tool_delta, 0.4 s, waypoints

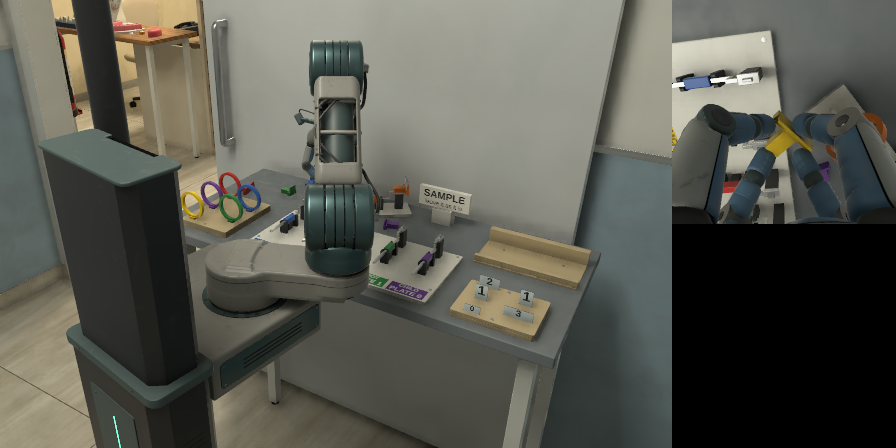R -6 570 1351, 0 100 0, 99 0 13, 30, tips 0 -24 157, 24 0 160, 0 24 157, -26 0 160. Base. Camera 682, 0 45 89, 100 -1 0

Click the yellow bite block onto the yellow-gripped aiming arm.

R465505510500500559499t500500500i494500498m500499500r505500499 B500500500
